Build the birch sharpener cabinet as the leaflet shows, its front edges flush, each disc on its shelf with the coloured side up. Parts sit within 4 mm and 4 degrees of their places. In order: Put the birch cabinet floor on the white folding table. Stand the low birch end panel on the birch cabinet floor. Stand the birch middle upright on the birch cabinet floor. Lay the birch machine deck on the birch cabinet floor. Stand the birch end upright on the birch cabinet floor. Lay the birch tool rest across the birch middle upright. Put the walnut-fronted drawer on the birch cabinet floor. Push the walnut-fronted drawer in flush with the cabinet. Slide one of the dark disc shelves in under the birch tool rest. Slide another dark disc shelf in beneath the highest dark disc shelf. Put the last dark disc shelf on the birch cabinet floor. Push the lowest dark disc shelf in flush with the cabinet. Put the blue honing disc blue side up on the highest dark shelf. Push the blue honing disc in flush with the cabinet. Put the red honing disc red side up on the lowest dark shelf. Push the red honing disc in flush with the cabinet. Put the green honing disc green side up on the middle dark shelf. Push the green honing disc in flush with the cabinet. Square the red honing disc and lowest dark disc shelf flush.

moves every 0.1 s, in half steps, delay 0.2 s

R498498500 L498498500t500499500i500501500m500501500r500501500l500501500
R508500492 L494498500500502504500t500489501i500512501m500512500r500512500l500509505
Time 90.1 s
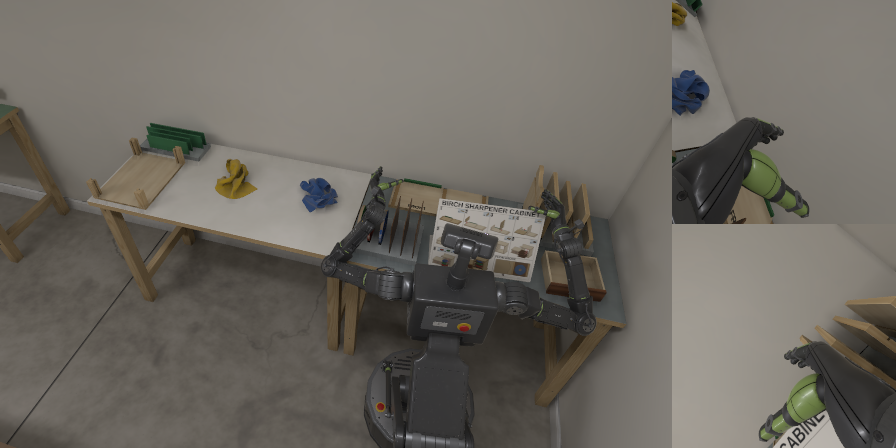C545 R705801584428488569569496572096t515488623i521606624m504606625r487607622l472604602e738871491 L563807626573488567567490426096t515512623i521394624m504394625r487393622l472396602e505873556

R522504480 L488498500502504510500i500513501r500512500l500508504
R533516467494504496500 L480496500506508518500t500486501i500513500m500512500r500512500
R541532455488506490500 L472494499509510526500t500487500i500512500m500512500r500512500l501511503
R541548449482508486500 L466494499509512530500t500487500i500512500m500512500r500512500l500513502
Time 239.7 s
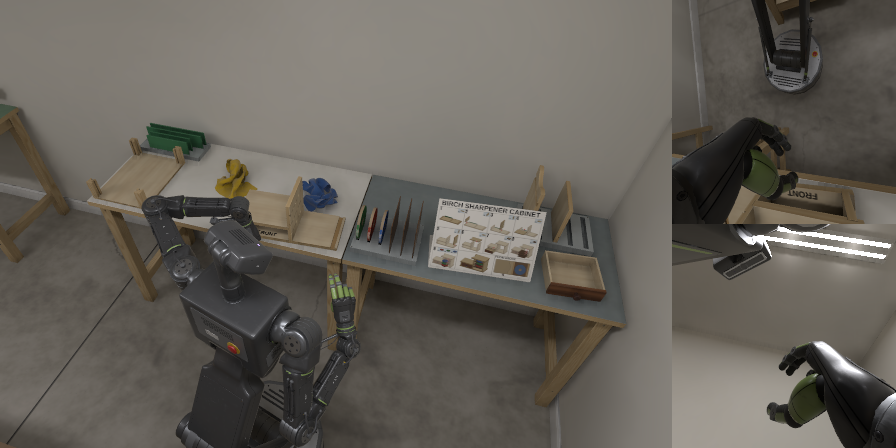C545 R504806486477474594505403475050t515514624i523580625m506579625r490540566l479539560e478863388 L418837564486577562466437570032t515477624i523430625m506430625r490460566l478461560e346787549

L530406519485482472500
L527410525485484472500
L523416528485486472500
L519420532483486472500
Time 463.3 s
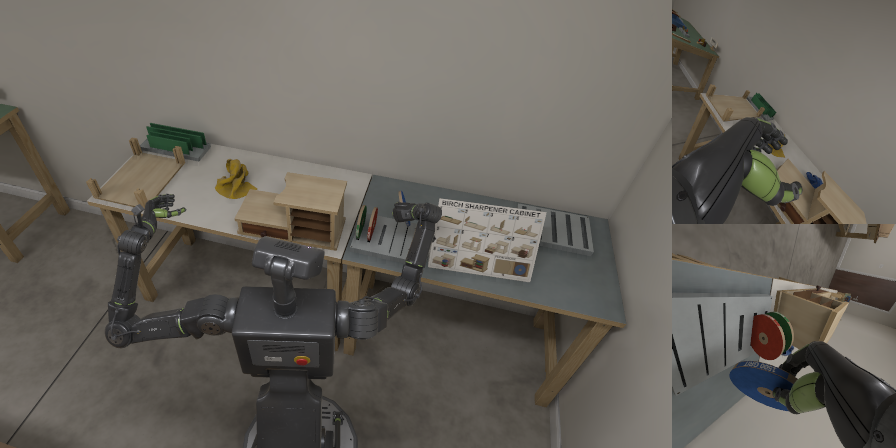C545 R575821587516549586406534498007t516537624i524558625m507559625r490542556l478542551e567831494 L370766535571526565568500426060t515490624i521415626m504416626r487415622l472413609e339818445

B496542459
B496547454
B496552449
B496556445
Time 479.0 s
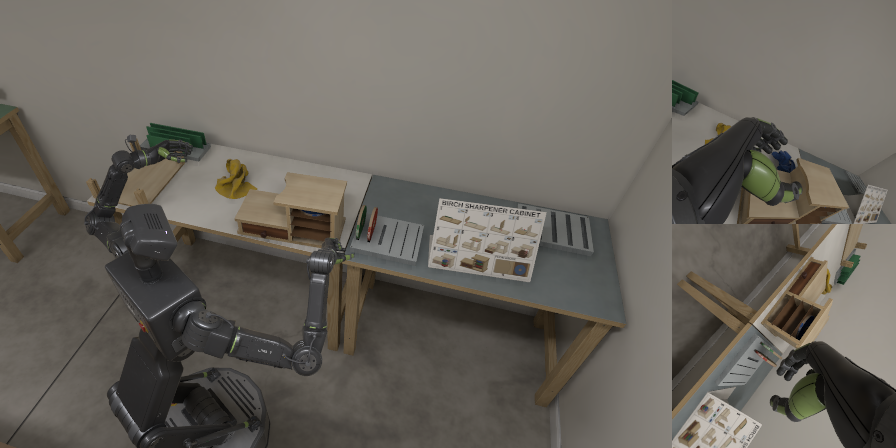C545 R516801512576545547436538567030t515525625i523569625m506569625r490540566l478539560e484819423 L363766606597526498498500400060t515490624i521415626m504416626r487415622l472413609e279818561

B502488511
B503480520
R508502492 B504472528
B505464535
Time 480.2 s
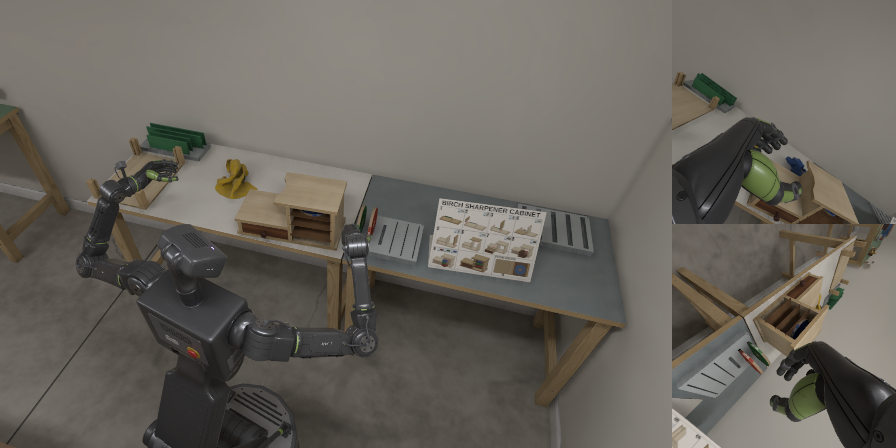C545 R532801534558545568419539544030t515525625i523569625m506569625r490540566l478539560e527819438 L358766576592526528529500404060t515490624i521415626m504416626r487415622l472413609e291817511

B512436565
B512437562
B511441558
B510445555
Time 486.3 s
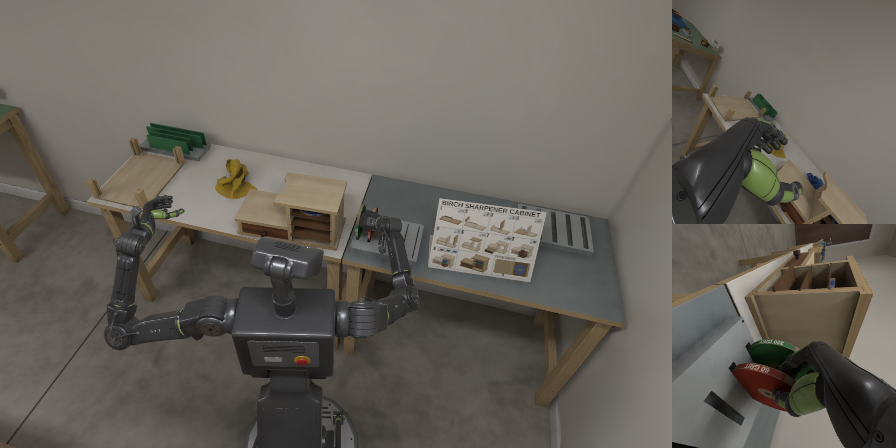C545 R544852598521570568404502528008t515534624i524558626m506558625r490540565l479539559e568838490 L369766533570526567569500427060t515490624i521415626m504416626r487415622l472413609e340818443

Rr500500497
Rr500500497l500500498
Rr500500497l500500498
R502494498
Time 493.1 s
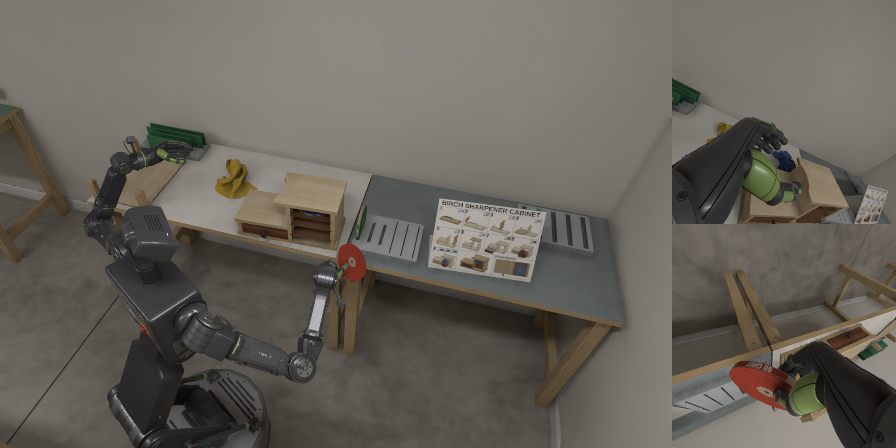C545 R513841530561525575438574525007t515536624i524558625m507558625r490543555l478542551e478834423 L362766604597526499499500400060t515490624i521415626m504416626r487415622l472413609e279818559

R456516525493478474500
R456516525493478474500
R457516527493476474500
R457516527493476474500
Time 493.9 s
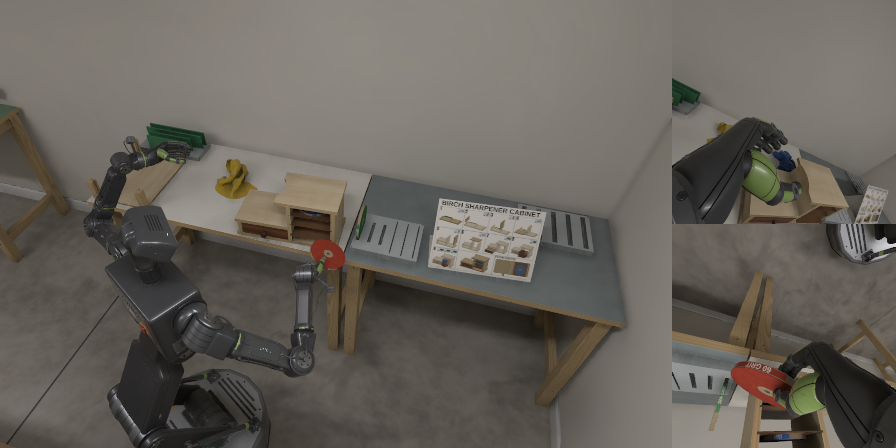C545 R493849544538514591468595499007t515536624i524558625m507557624r490543555l478542551e476837429 L362766604597526499499500400060t515490624i521415626m504416626r487415622l472413609e279818559

R443520535493478474500
R441520535496480476500
R449518529496484484500
R462512521498488490500
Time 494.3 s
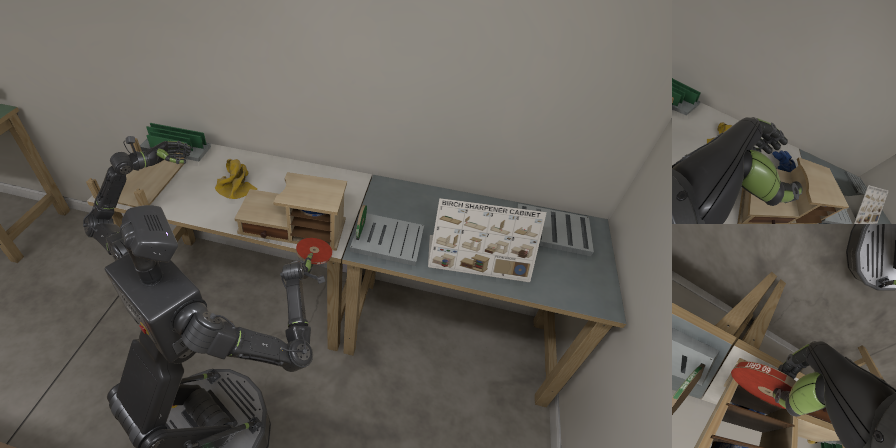C545 R480854552525512596488599491007t515536624i524557625m507557624r490543555l478542551e475840436 L362766604597526499499500400060t515490624i521415626m504416626r487415622l472413609e279818559

R480504510
R494500500500500498500
hold
hold
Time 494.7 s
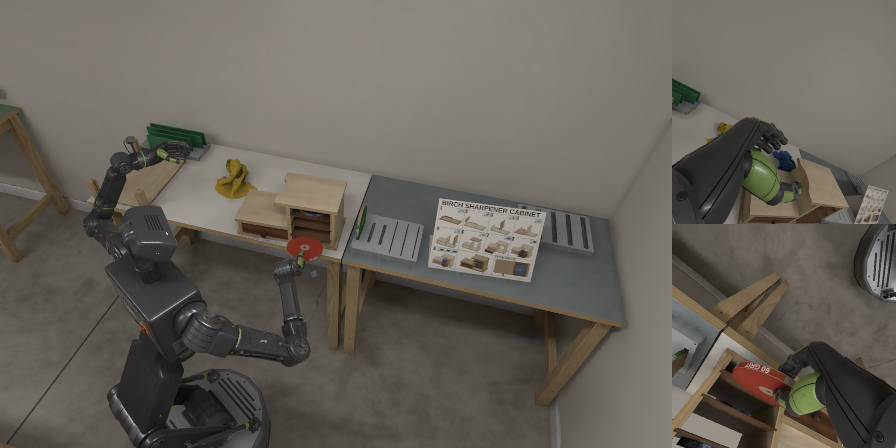C545 R473857557519512597495599488007t515536624i523557625m507557624r490543555l478542551e472841441 L362766604597526499499500400060t515490624i521415626m504416626r487415622l472413609e279818559

R504502510506500498500
R507508526512500494500
R509512538516500492500
R511510544516500492500
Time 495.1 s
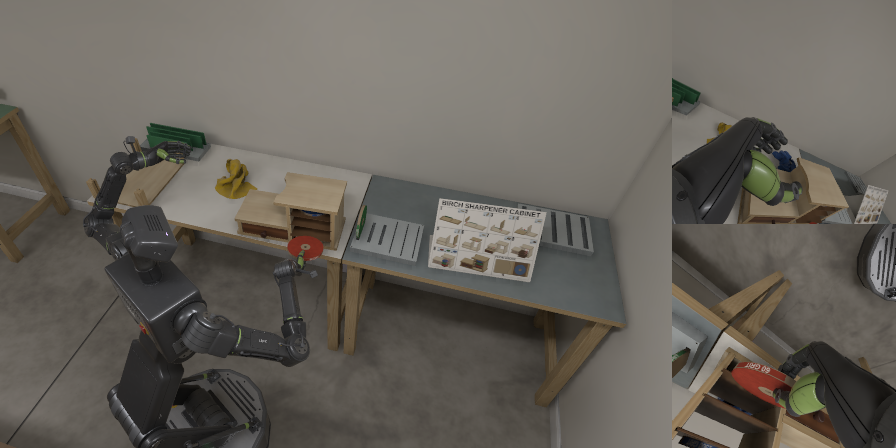C545 R473857558519510598497600491007t515536624i523557625m507557624r490543555l478542551e472842442 L362766604597526499499500400060t515490624i521415626m504416626r487415622l472413609e279818559

R511508552512500496500
R511508556508500498500
R511504556
R511504556504500500500
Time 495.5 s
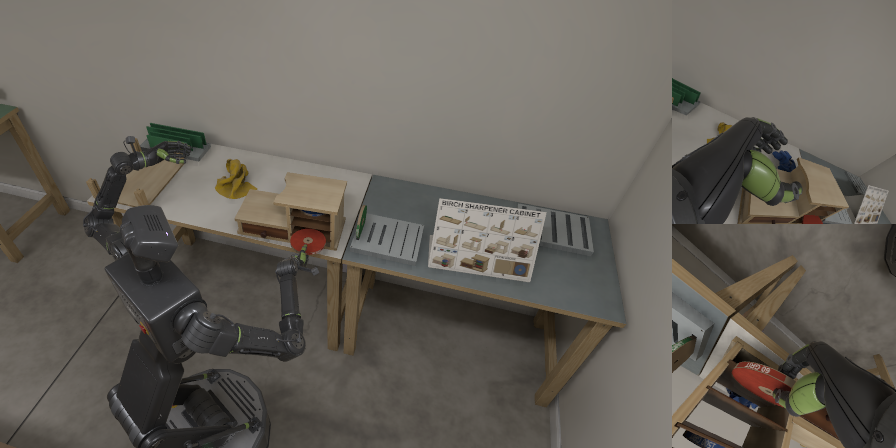C545 R476860570519499598502600500007t515535624i523557625m507557624r490543555l478542551e468844448 L362766604597526499499500400060t515490624i521415626m504416626r487415622l472413609e279818559

R511506554504500500500
R509508546504500500500
R507510530506500498500
R502512514506500498500
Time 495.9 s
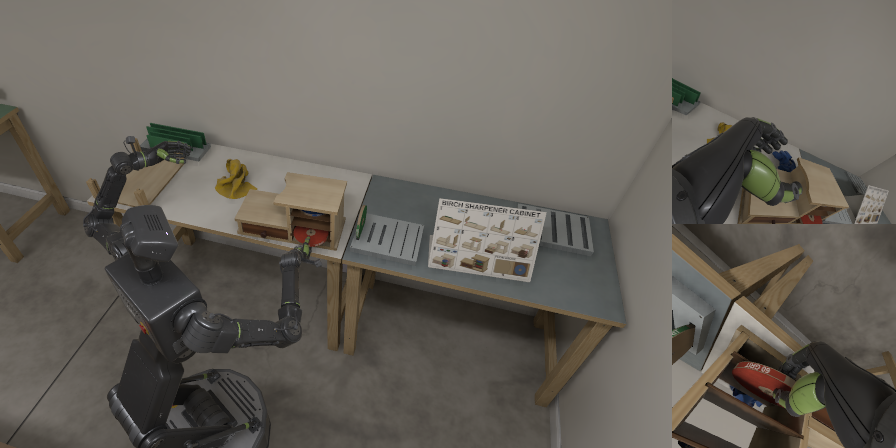C545 R478862582519497598502600503007t515535624i523557625m507557624r490543555l478542551e464843459 L362766604597526499499500400060t515490624i521415626m504416626r487415622l472413609e279818559

R500508502504500500500i499492497m499491496
R500500498
hold
hold
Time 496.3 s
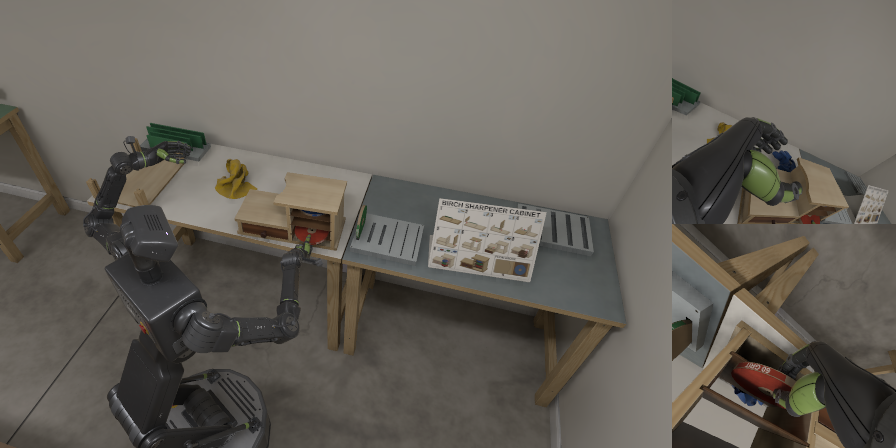C545 R479863586519493598503600506007t515535624i524557625m507557624r490543555l478542551e462843463 L362766604597526499499500400060t515490624i521415626m504416626r487415622l472413609e279818559

Rt500510497i499496498m499495498
Rt500501500i499500500m500500501
Rt500498500i500502500m500502500
Rt500496500i500504500m501504500
Ri501504500m500504499
Rm500503500
Ri500503500m500502500r500499502l500499501
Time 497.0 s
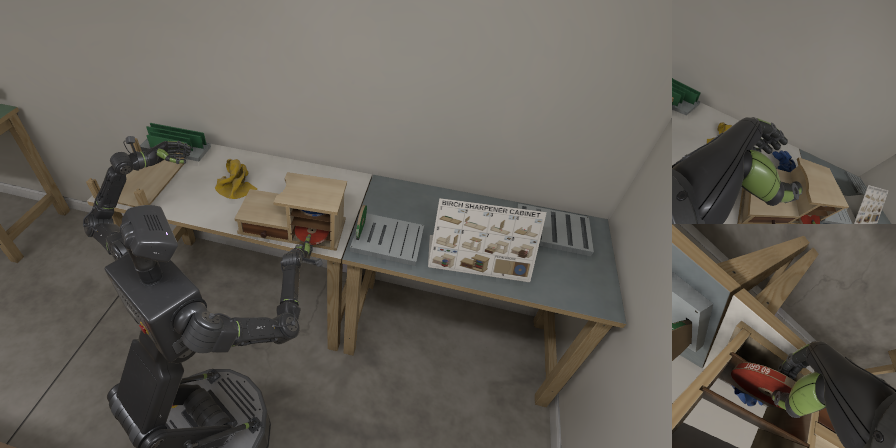C545 R479864586519493598503600506012t515532624i524559625m506559624r490543555l478542551e462843463 L362766604597526499499500400060t515490624i521415626m504416626r487415622l472413609e279818559

Rt500499500m500502501r500498506l501497503
Rm500502501r500498504l501498506
Rr500497504l501499504
Rr500498504l500500502
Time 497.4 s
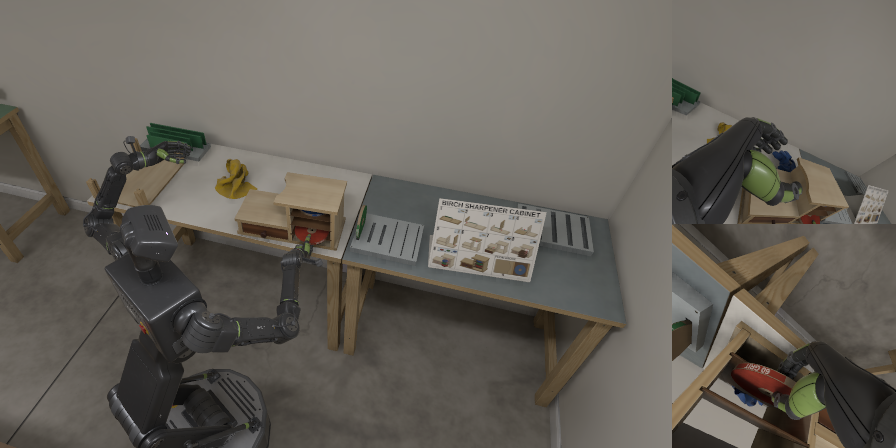C545 R479864586519493598503600506018t515530624i524563625m507563624r490542558l478541552e462843463 L362766604597526499499500400060t515490624i521415626m504416626r487415622l472413609e279818559

Rl500500502
hold
R498496486r500500502
R495496468l500500502
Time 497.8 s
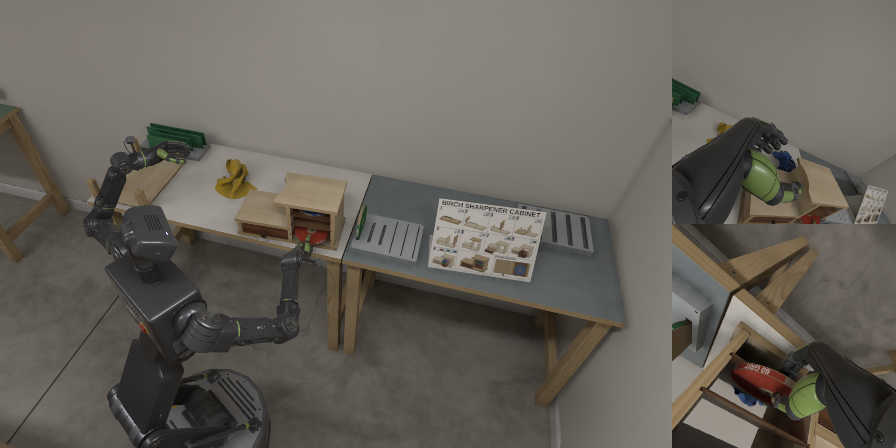C545 R479864586519493598503600506019t515530624i524564625m506564625r490539563l478540556e462843463 L362766604597526499499500400060t515490624i521415626m504416626r487415622l472413609e279818559

R493498452
R491498444r500501501
R491500454496500500500l501499501
R494502476492500502500
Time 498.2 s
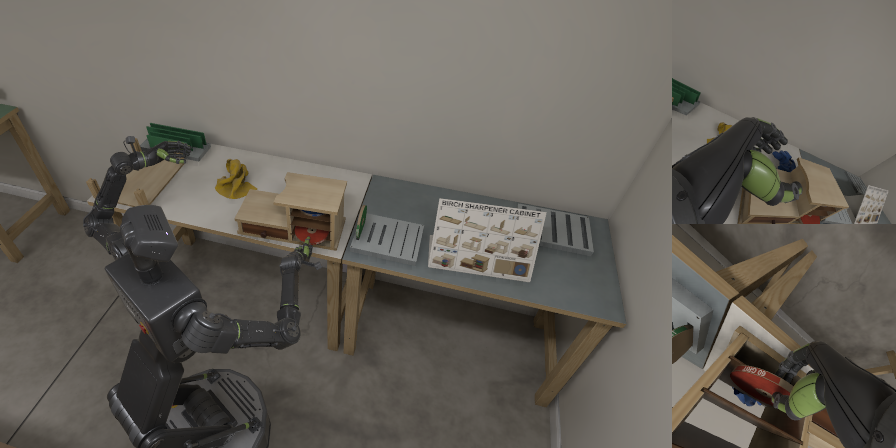C545 R478864580519493598503600506019t515530624i524564625m506564625r490539565l478540559e463845457 L362766604597526499499500400060t515490624i521415626m504416626r487415622l472413609e279818559

R496504494490500504500
R500506500488500504500
R500506500488500504500
R500504498490500504500
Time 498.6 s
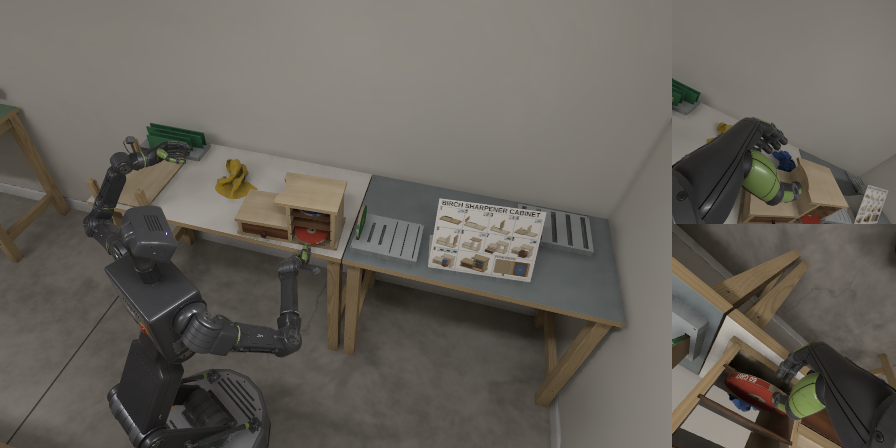C545 R476865574519499598501600501019t515530624i524564625m506564625r490540566l479539560e465846453 L362766604597526499499500400060t515490624i521415626m504416626r487415622l472413609e279818559

R498502496494500502500
hold
R500498498
hold
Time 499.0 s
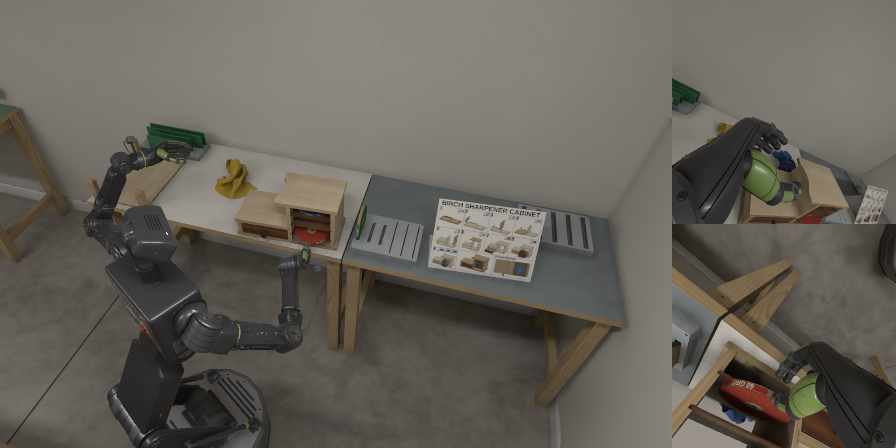C545 R476867574519506598499600494019t515530624i524564625m506564625r490540566l479539560e465844455 L362766604597526499499500400060t515490624i521415626m504416626r487415622l472413609e279818559

hold
R498496512
R499496526
R503496534498498500500
R507498538
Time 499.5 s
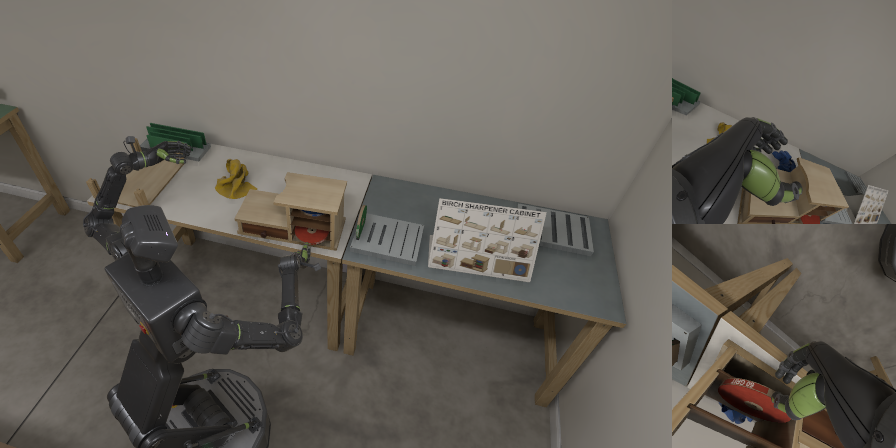C545 R476866576519506598499600494019t515529624i524564625m506564625r490540566l479539560e465844456 L362766604597526499499500400060t515490624i521415626m504416626r487415622l472413609e279818559

R509498538500500500500
R509500530
R504498516t501501500
hold
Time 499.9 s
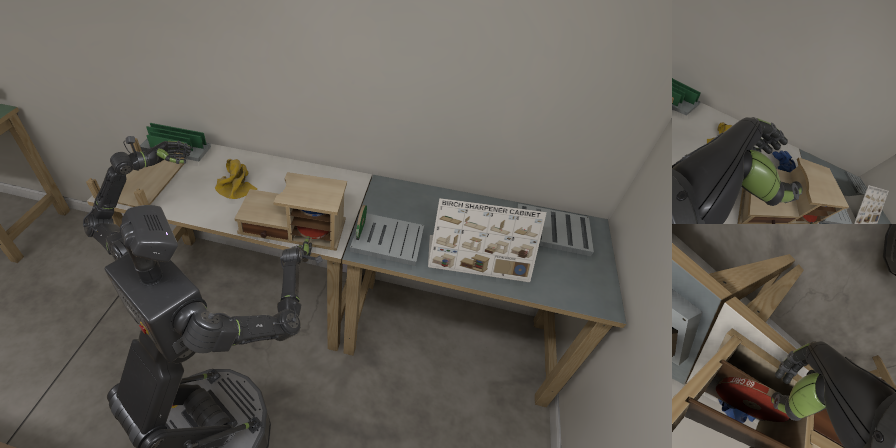C545 R478866585519507598499600493020t515529624i524564625m506564625r490540566l479539560e463841465 L362766604597526499499500400060t515490624i521415626m504416626r487415622l472413609e279818559

hold
R502498496
R502498498
R500498504e502490508
R500498512e502484516
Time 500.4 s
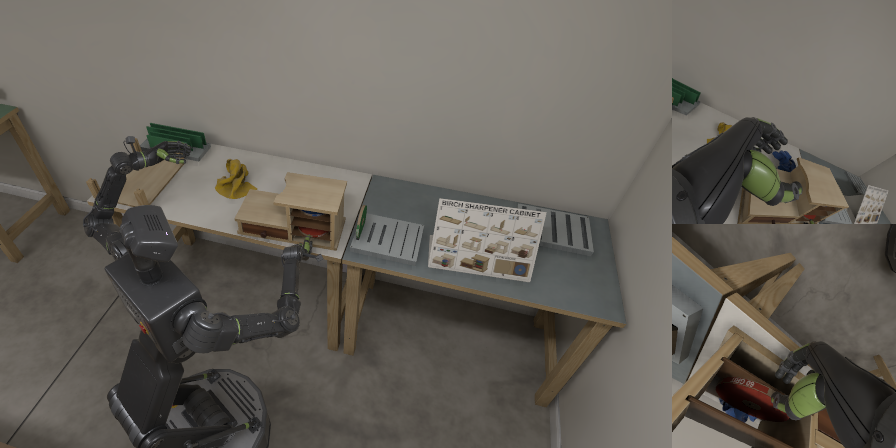C545 R478866586519507598499600493020t515529624i524564625m506564625r490540566l479539560e462840467 L362766604597526499499500400060t515490624i521415626m504416626r487415622l472413609e279817559

R502498518e500480522
R502498520e498480524
R502498512e496486516
Re498494506
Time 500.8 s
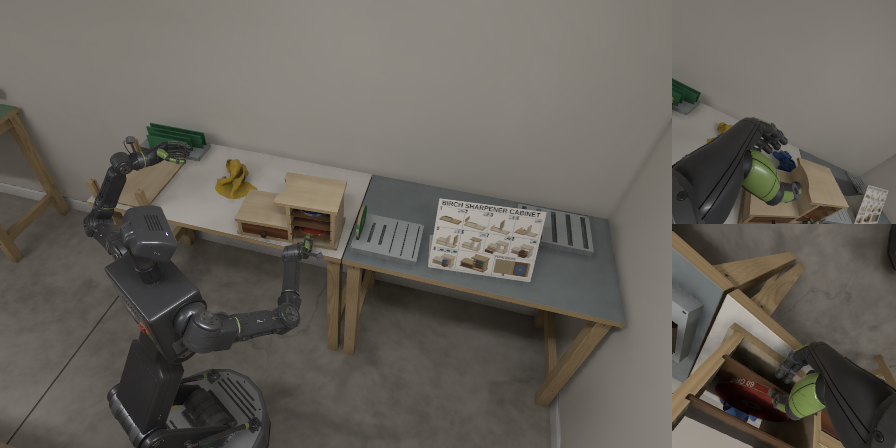C545 R479866589519507598499600493020t515529625i524564625m506564625r490540566l479539560e463837470 L362766604597526499499500400060t515490624i521415626m504416626r487415622l472413609e279818559

hold
Rt500502499
R500496494t500497499i500506500m500506500
R496496476t500496500
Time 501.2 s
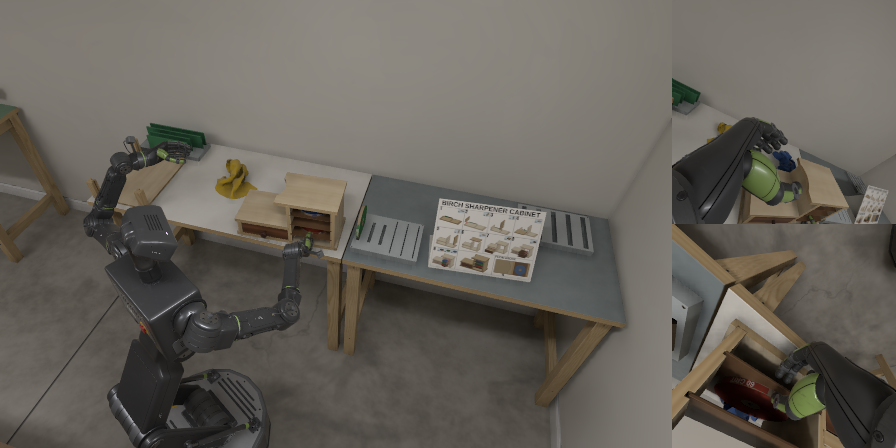C545 R479866591519507598499600493020t515529625i524564625m506564625r490540566l479539560e462835471 L362766604597526499499500400060t515490624i521415626m504416626r487415622l472413609e279818559

R493498454t500495500
R495498434500504502500
R502496422500508506500
R523496436496516512500
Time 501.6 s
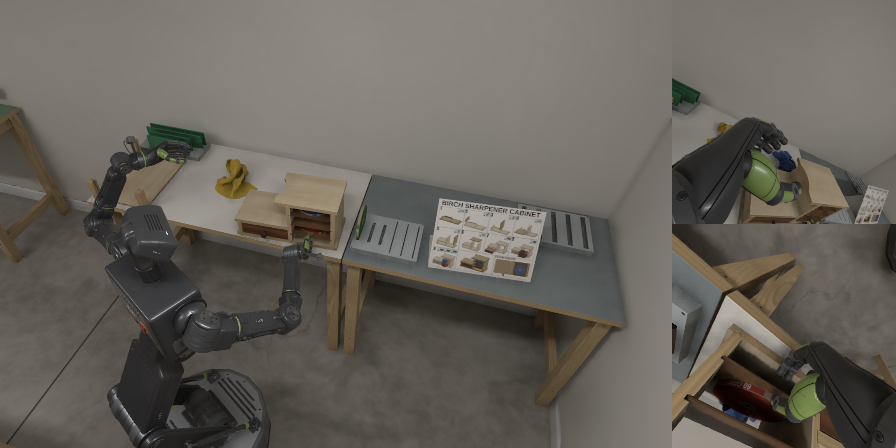C545 R478866586519507598499600493029t515526624i524569625m507569625r490540566l479539560e465837466 L362766604597526499499500400060t515490624i521415626m504416626r487415622l472413609e279818559

R545498457490522518500
R553500471490524522500
R553502471490526524500
R549502465491524526500
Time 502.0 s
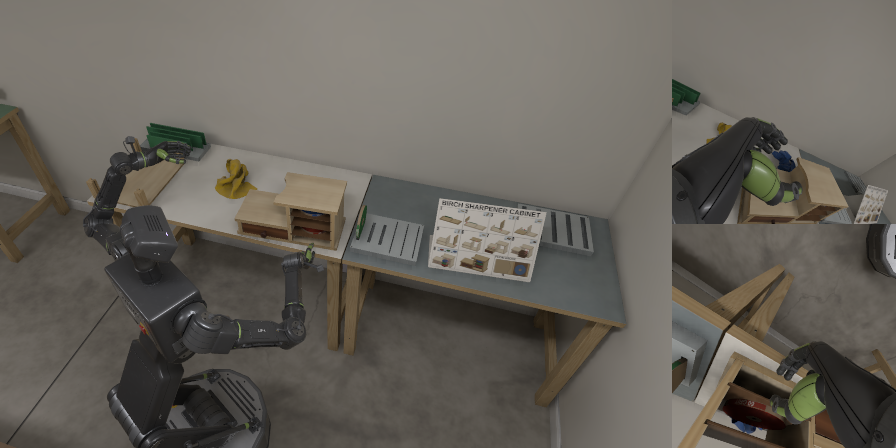C545 R483866573529513595489599490030t515525624i524570625m507570625r490540566l479539560e469839456 L362766603597526499499500400060t515490624i521415626m504416626r487415622l472413609e279818559

R547502461493524526500
R543504461495524526500
R539504461497522528500
R539502461499522528500
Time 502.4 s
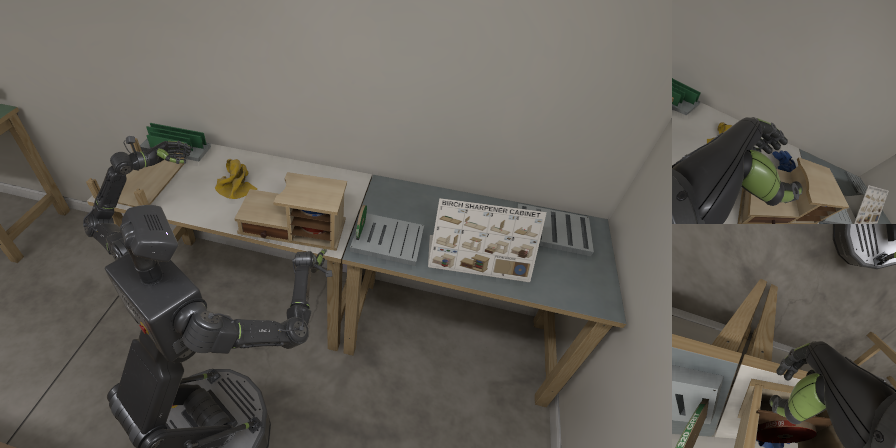C545 R495868566543526587468594487030t515524624i524570625m507570625r490540566l479539560e471838455 L362766604597526499499500400060t515490624i521415626m504416626r487415622l472413609e279818559

R537500461501522528500
R537498461505520528500
R537494461509520528500
R537488465511522528500
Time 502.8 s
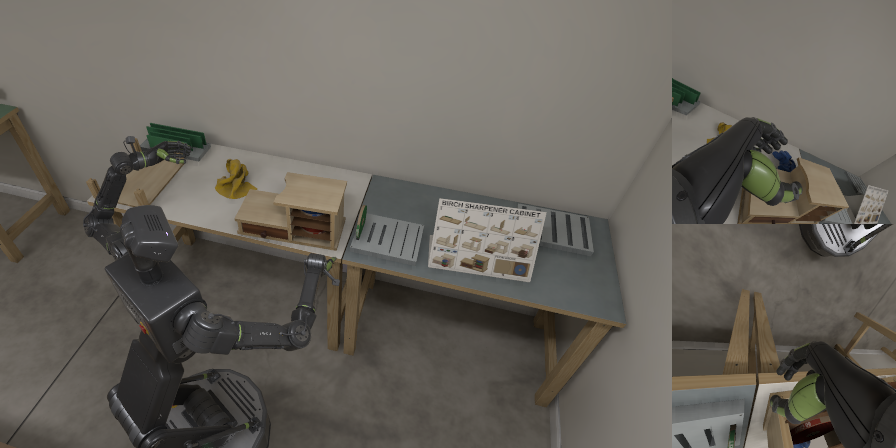C545 R504869557550538578447585493030t515524624i524570625m507570625r490540566l479539560e473837452 L362766604597526499499500400060t515490624i521415626m504416626r487415622l472413609e279818559

R539482467513522526500
R539474469516522522500
R541466471520522520500
R542456475522522516500
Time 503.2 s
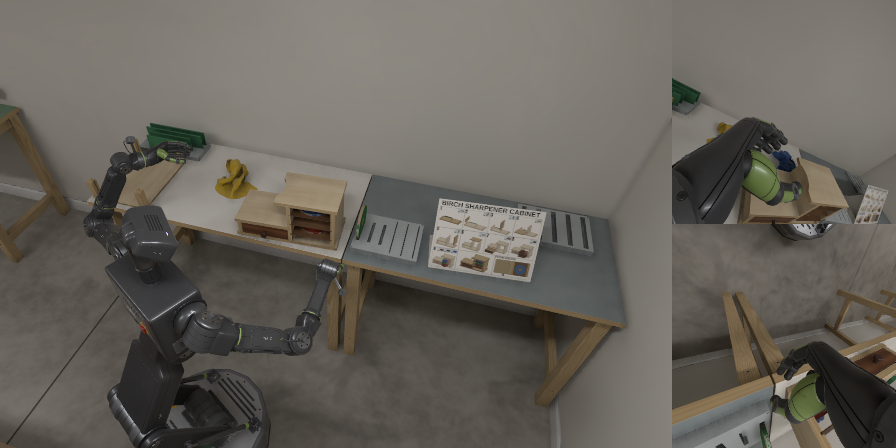C545 R512867550554543573431572509030t515524624i524570625m507570625r490540566l479539560e474837446 L362766604597526499499500400060t515490624i521415626m504416626r487415622l472413609e279818559

R544450475522522514500
R541440471524524514500
R537432469524524514500
R529432459520524516500
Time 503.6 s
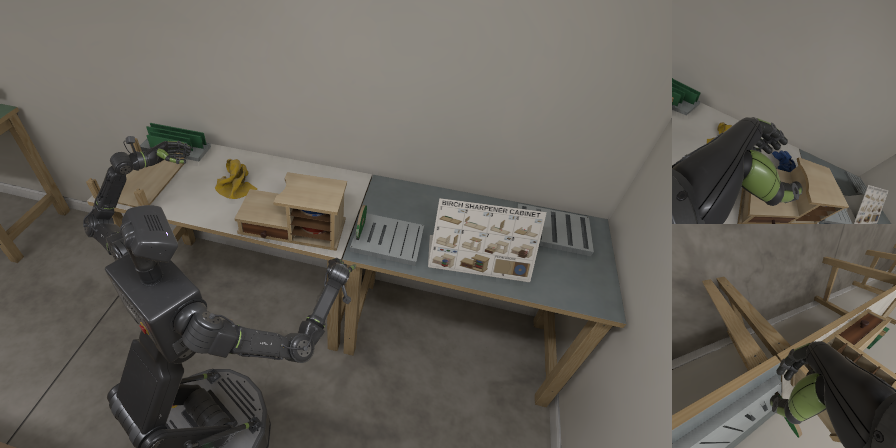C545 R522859544560539569426559532030t515524624i524570625m507570625r490540566l479539560e476837441 L362766604597526499499500400060t515490624i521415626m504416626r487415622l472413609e279818559

R517438452516522520500
R501460442507518526500
R485482438499514532500
R473504443493508532500
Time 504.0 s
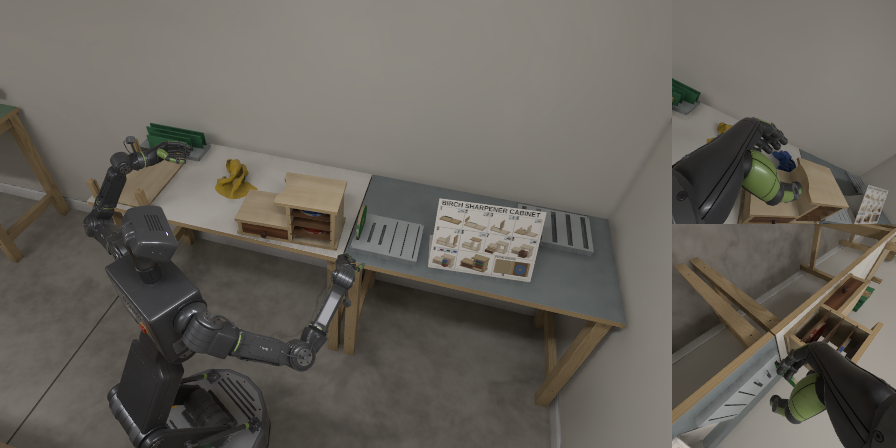C545 R528843535568539563427540555030t515524624i524570625m507570625r490540566l479539560e478835431 L362766604597526499499500400060t515490624i521415626m504416626r487415622l472413609e279818559

R469514449491504530500
R473516461492502524500
R479512472494502516500
R488508486496500508500
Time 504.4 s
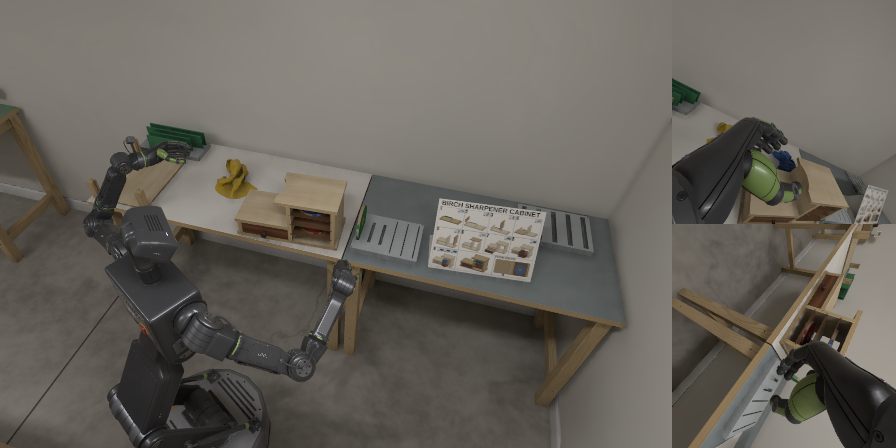C545 R523845524561555557423527558030t515524624i524570625m507570625r490540566l479539560e478835424 L362766604597526499499500400060t515490624i521415626m504416626r487415622l472413609e279818559

hold
R500498498
hold
hold
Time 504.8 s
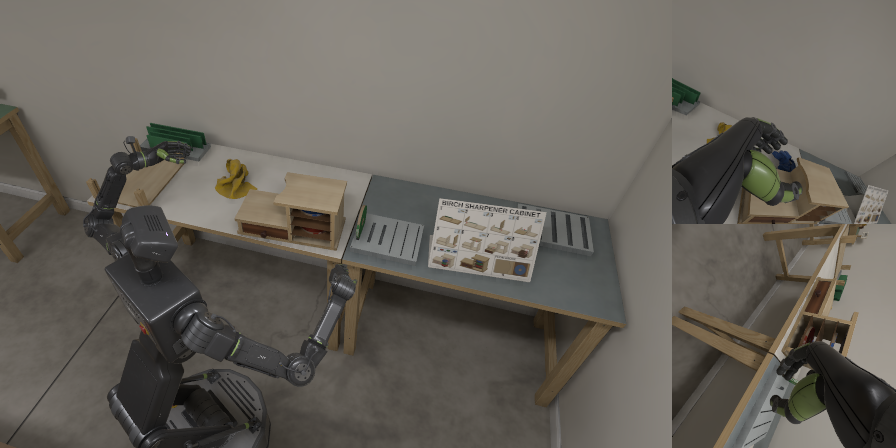C545 R520847520557561555421522557030t515524624i524570625m507570625r490540566l479539560e477835422 L362766604597526499499500400060t515490624i521415626m504416626r487415622l472413609e279818559

B502495505
B504485513
B507474523
B511465531
B514457539
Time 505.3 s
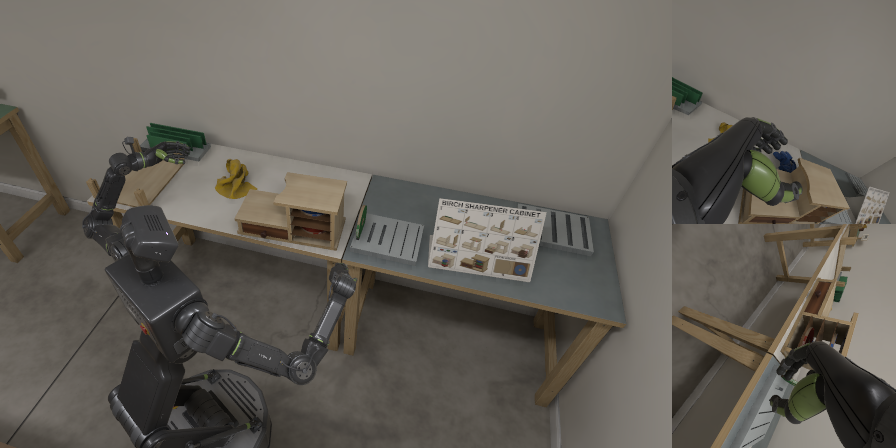C545 R520847522556561556420523556030t515524624i524570625m507570625r490540566l479539560e481835423 L361766603597525501501500400060t515490624i521415626m504416626r487415622l472413609e280818556

B516450545
B518444550
B520441554
B520439556
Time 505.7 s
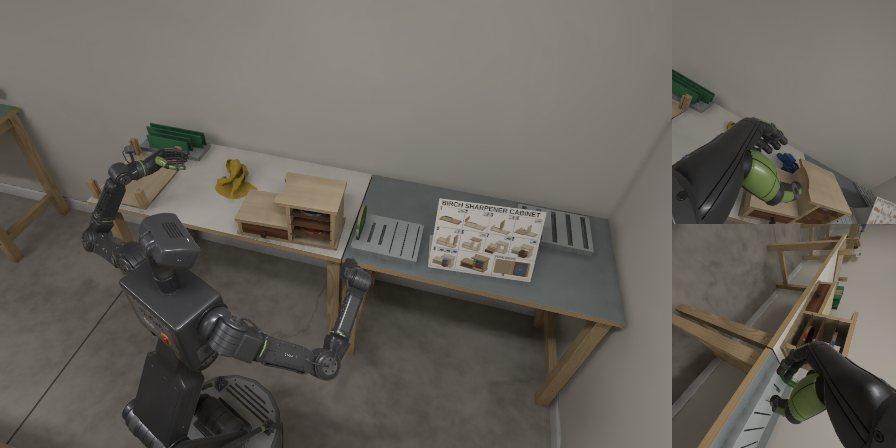C545 R531847530549561562414522546030t515524624i524570625m507570625r490540566l479539560e501835427 L363766592596526512512500401060t515490624i521415626m504416626r487415622l472413609e286817537

B520439556
B520441554
R500498498 B519444551
B517448547
